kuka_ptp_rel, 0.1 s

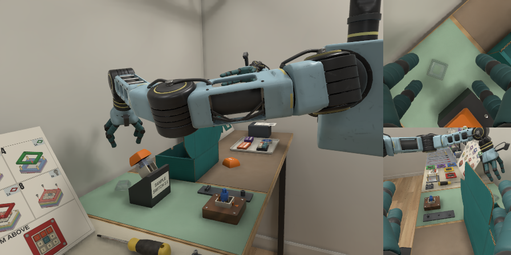R joints 48 43 -15 83 -48 94 -143, 485 -184 352, -13 98 -13, 99 12 -8, 112, tips 19 -66 131, 19 66 131, -19 66 131, -19 -66 131. L joints 79 39 -66 66 -102 73 -96, 677 243 175, 42 -25 -88, -48 -87 1, 63, tips 19 39 131, 19 -39 131, -19 -39 131, -19 40 131. Torso joints 714. Base. Camera -34 744 378, 63 -75 -21, -77 -63 -5

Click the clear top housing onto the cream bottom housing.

L: PTP_REL {A1 -1.97, A2 -1.30, A3 0.93, A4 -4.11, A5 2.47, A6 -1.92, A7 -7.67}
L: GRIP(63.3)
